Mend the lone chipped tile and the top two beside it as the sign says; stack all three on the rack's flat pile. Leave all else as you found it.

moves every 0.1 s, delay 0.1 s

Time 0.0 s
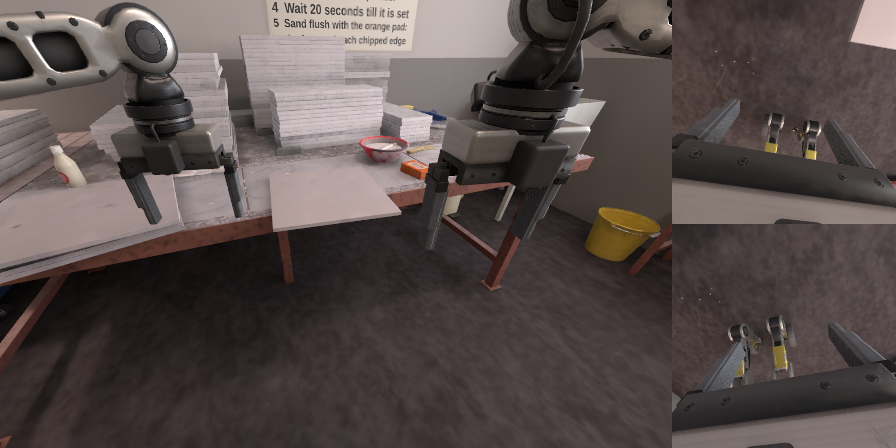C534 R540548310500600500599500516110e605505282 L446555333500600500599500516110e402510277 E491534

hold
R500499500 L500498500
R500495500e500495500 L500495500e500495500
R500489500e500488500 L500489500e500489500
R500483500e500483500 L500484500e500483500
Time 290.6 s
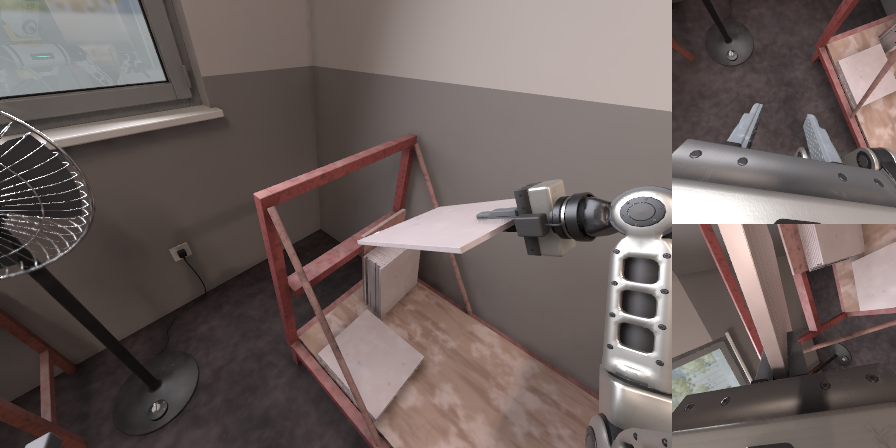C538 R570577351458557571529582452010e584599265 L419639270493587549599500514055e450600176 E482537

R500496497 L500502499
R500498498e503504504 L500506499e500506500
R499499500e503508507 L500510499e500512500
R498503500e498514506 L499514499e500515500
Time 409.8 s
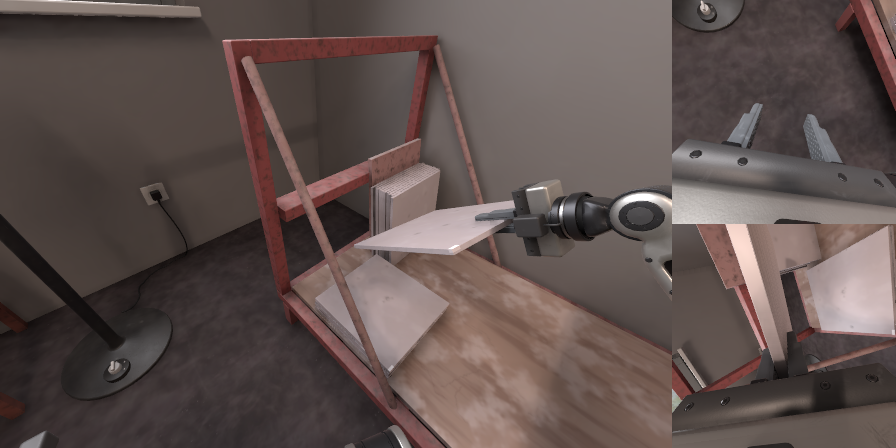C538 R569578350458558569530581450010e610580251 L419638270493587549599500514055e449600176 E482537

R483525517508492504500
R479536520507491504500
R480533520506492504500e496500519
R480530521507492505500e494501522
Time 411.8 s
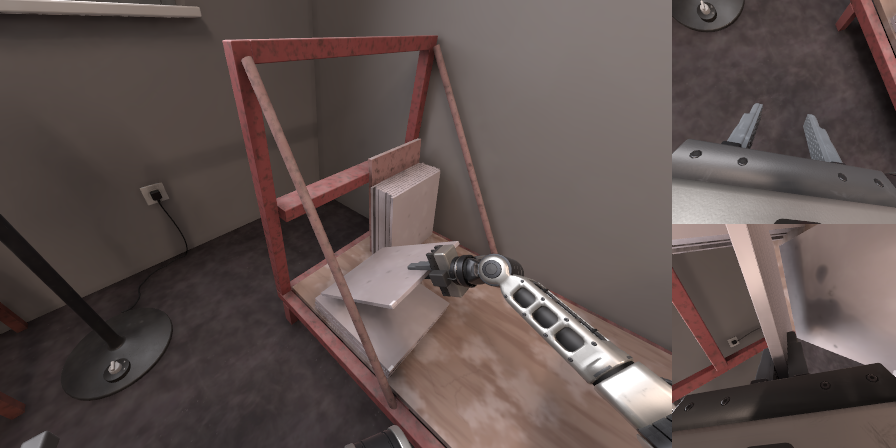C538 R548630366446561558542579456010e597591265 L419638270493587549599500514055e449600176 E482537

R497515496499500501500
R503522488500499502510
R508530484500500501500
R509529487501500500507
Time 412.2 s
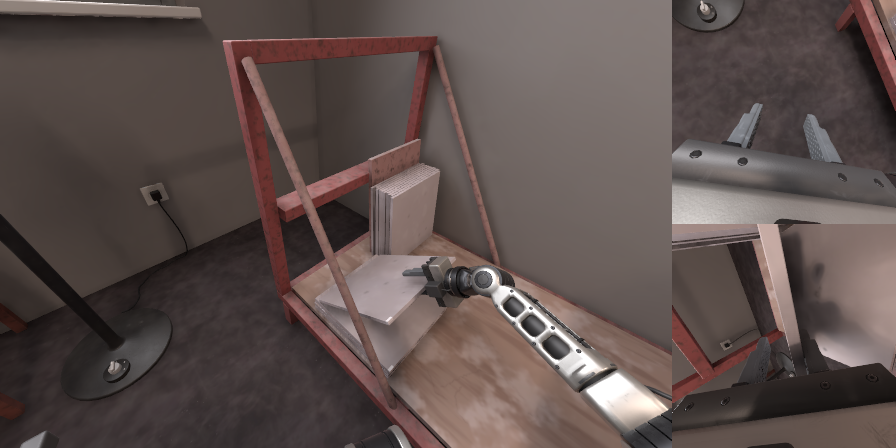C538 R548639364447563556542577453038e593594265 L419638270493587549599500514055e449600176 E482537

R508532487
R508531489499500500508
R507532491
R506532492500499499505
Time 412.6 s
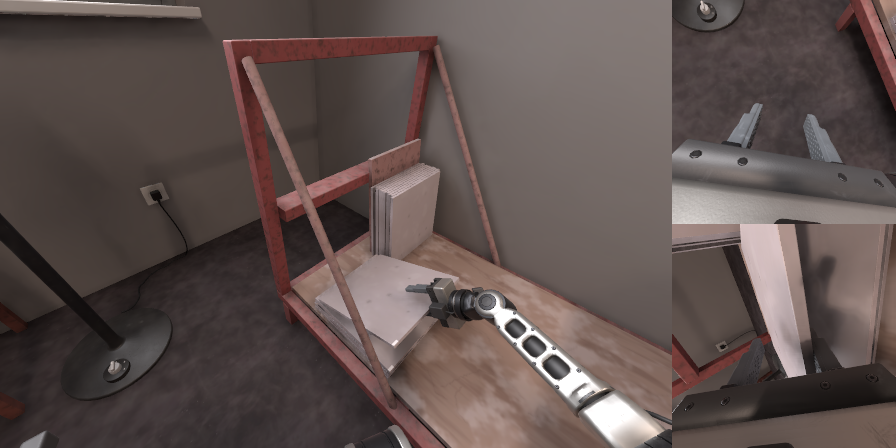C538 R552652360446562557541578453055e591597260 L419638270493587549599500514055e449600176 E482537

R505528492
R507521491499500499500
R509512489
R512506486
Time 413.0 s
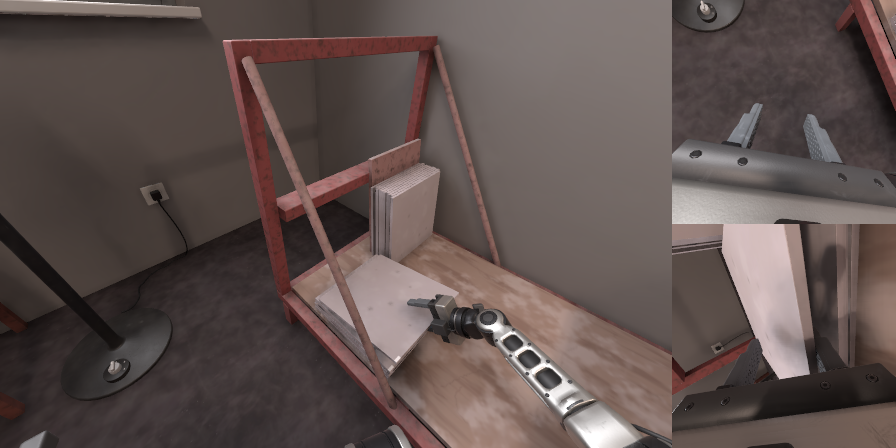C538 R555664357446562558541579454061e586600259 L419638270493587549599500514055e449600176 E482537

R511502488
R510505488
R509508490
R507510491
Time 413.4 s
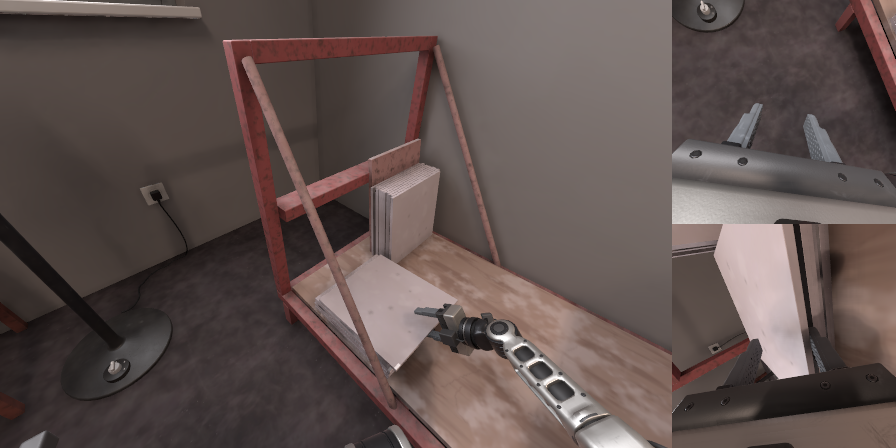C538 R559667352446562557541578454061e587600256 L419638270493587549599500514055e449600176 E482537

R507509492
R508507490
R510502488
R513502484
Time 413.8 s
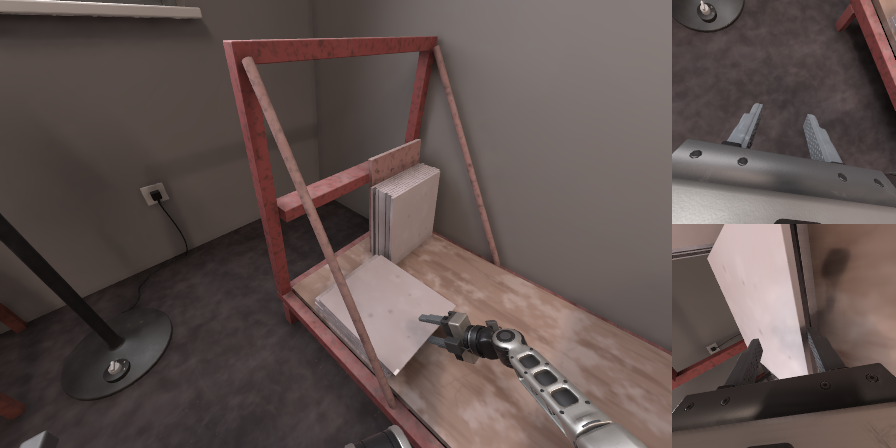C538 R563670349447562557542578454060e586600255 L419638270493587549599500514055e450600177 E482537

R508501489
R502501495
hold
hold
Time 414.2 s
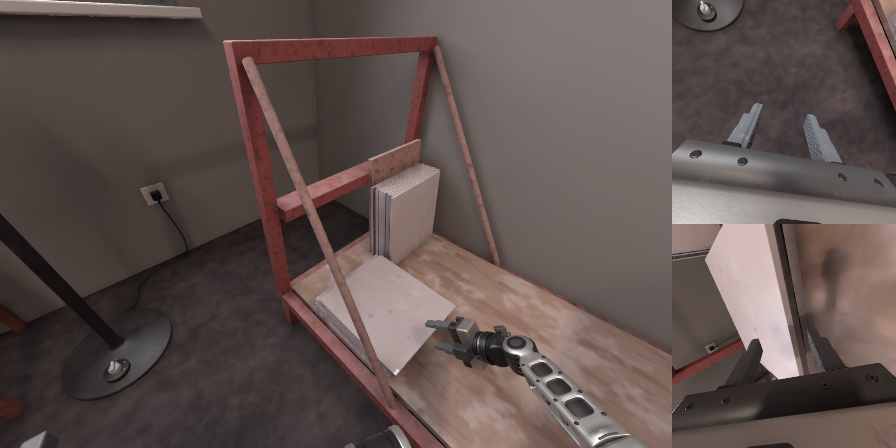C538 R565670345447563557542578454060e588600252 L419638270493587549599500514055e450600177 E482537

hold
hold
hold
R501495506
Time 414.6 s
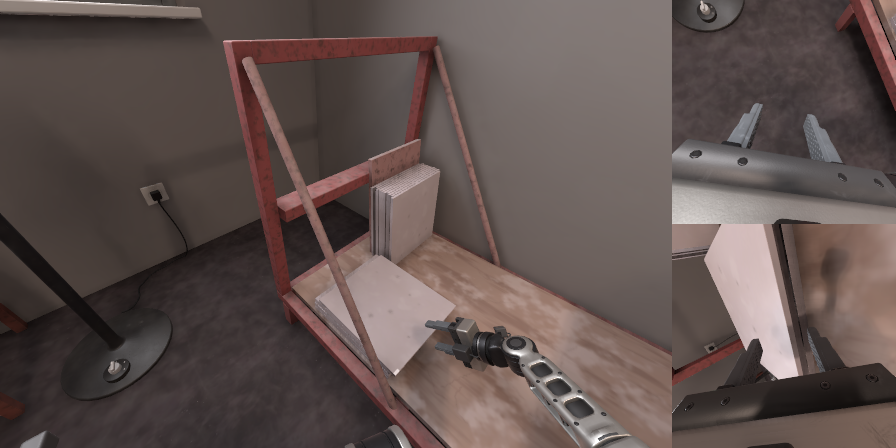C538 R565670345447563557542578453060e588600252 L419638270493587549599500514055e450600177 E482537

R501491513
R497492515
R492497513500499499500
R490500511
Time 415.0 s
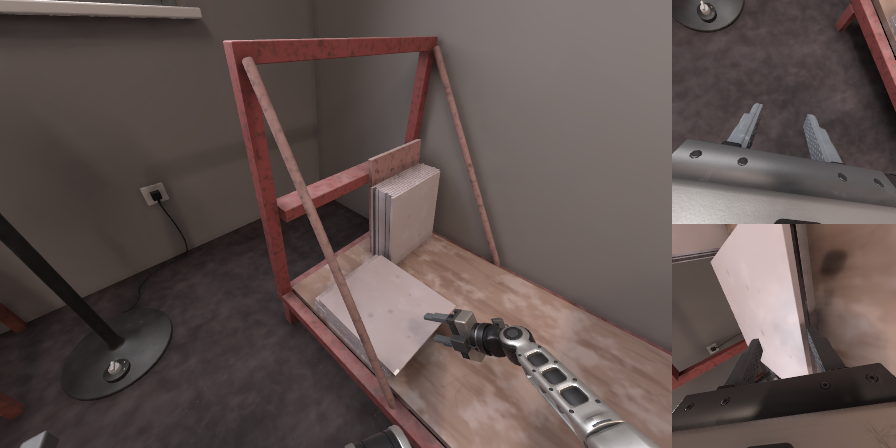C538 R565667350447563557542578453060e589599255 L419638270493587549599500514055e450600177 E482537

R490500511500500500500
R487498513
R486496515
R488496513
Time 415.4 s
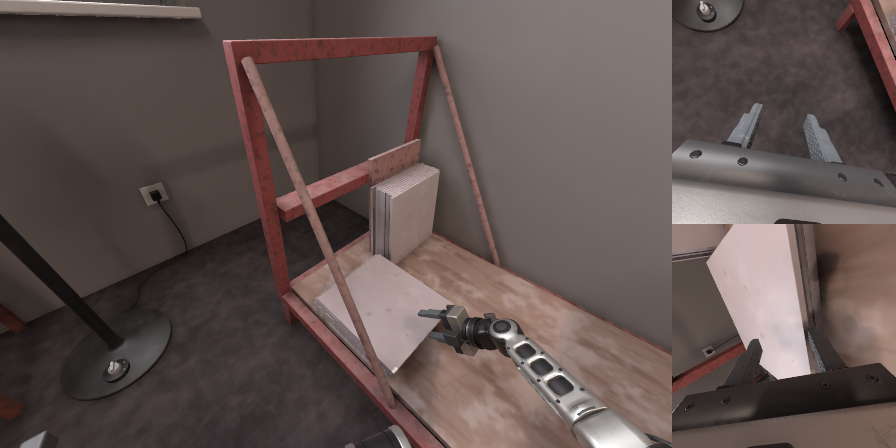C538 R562669353448565555544576452061e587599258 L419638270493587549599500514055e450600177 E482537

R492495506
R502484497
R512471488503501502497
R517459485502504501500
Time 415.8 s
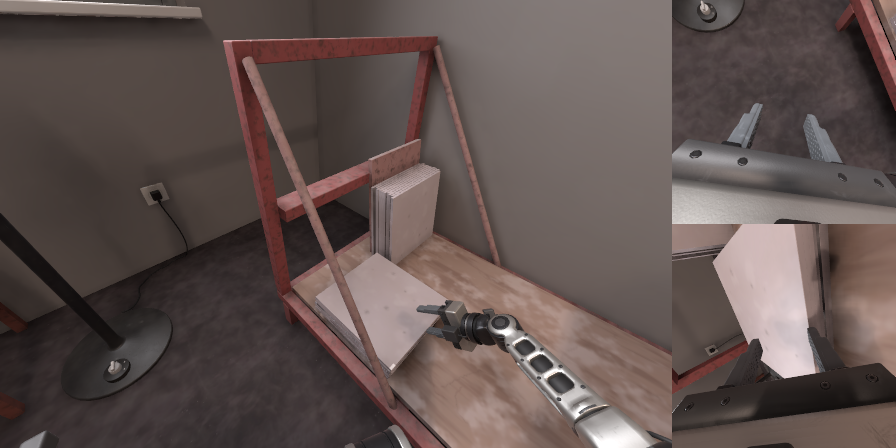C538 R562664353447564556543577453059e588599258 L419638270493587549599500514055e450600177 E482537

R515449488502506501500
R513443491502507502500
R513441492502508502500
R513440493502508501500
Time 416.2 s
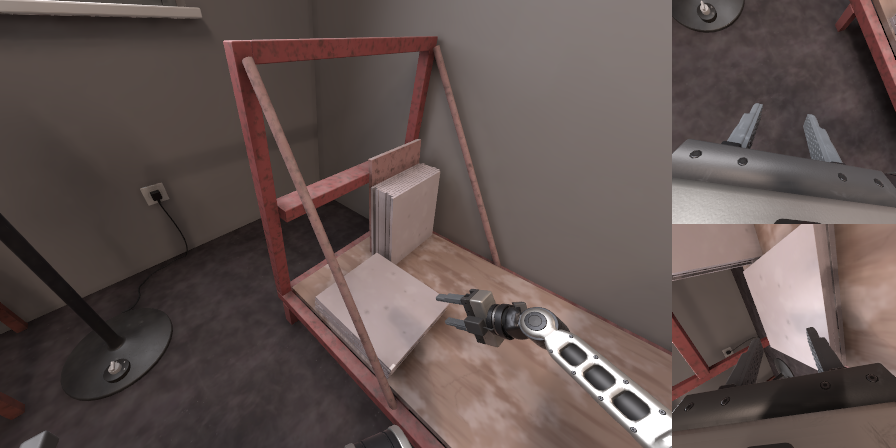C538 R568645349451562562538579452058e600591246 L419638270493587549599500514055e450600177 E482537

R513440493502508501497
R513440493502508502500
R513441492502508502500
R513441492502508501500
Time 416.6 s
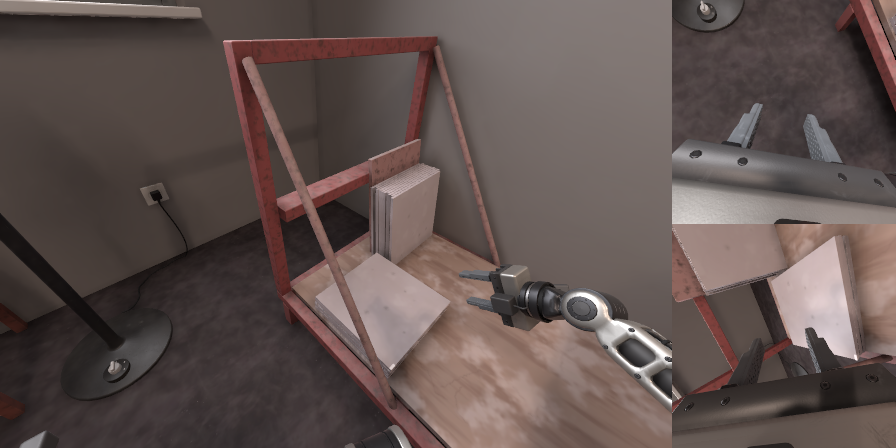C538 R574616345459559570530581449055e608582237 L419638270493587549599500514055e450600177 E482537

R513441493501509501497
R513441493501509501500e506489493
R513441493502508501500e506489496
R513441493502508501500e506491500
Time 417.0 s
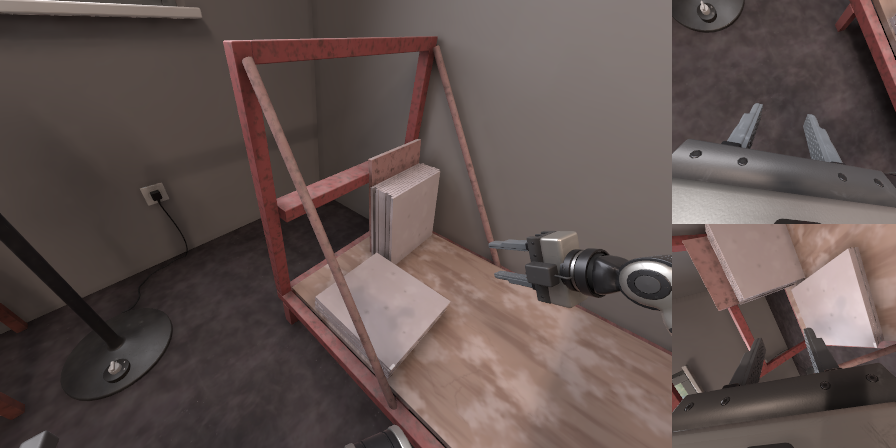C538 R580591342467557575522582448052e611577231 L419638270493587549599500514055e450600177 E482537

R513446493502508501500e505493504
R508466496
hold
hold
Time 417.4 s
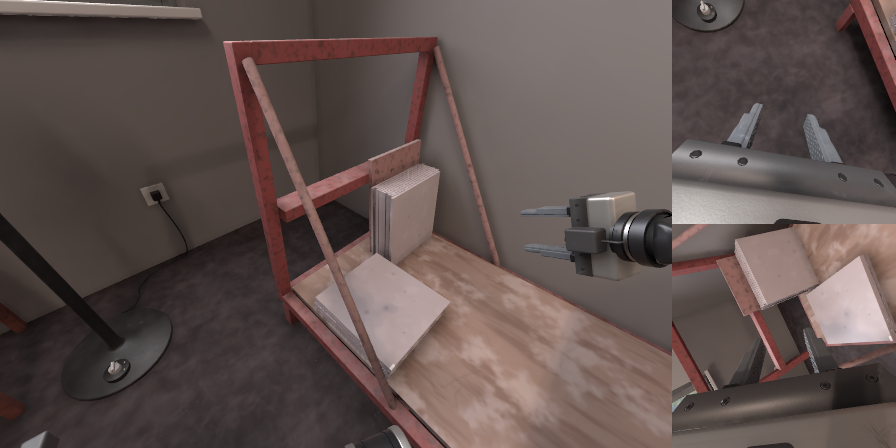C538 R584572339473555579517583448052e613574232 L419638270493587549599500514055e450600177 E482537

R500501500
hold
hold
hold
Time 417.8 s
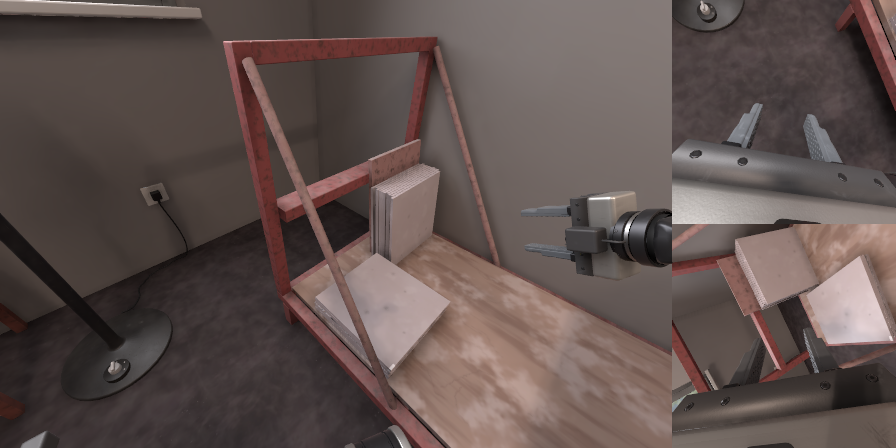C538 R584573339473555579517584448052e613574232 L419638270493587549599500514055e450600177 E482537

R500500500
hold
hold
hold
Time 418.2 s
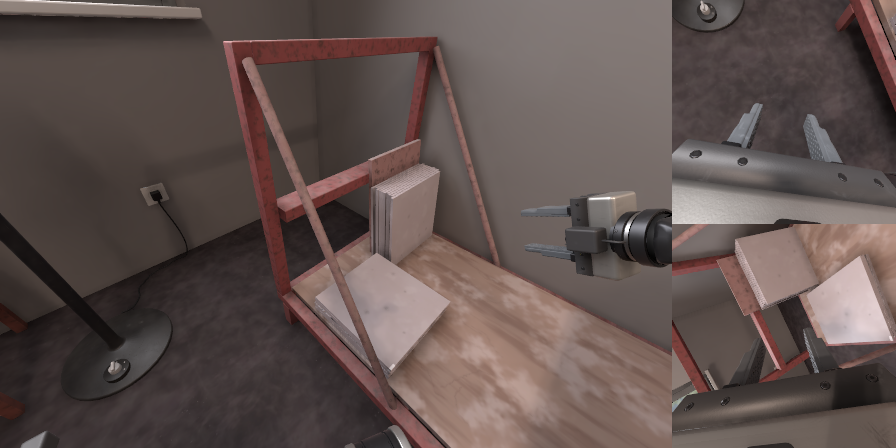C538 R584573339473555579517584448052e613574232 L419638270493587549599500514055e450600177 E482537

hold
hold
hold
hold
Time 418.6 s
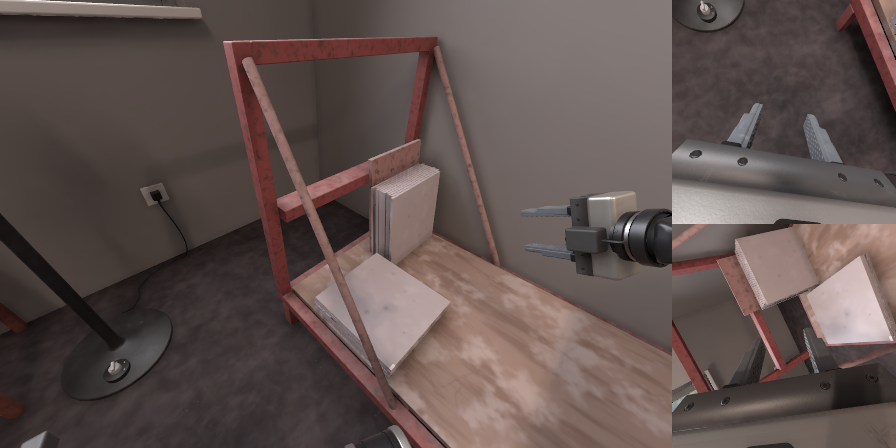C538 R584573339473555579517584448052e613574232 L419638270493587549599500514055e450600177 E482537

hold
hold
hold
hold
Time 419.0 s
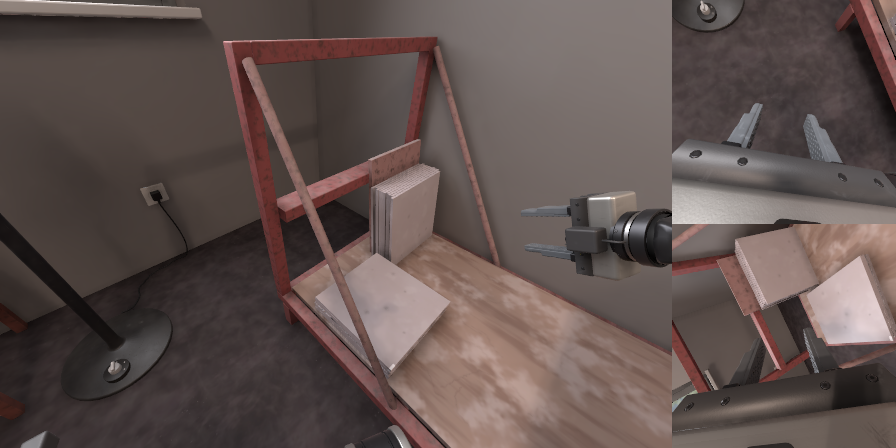C538 R584573339473555579517584448052e613574232 L419638270493587549599500514055e450600177 E482537

done
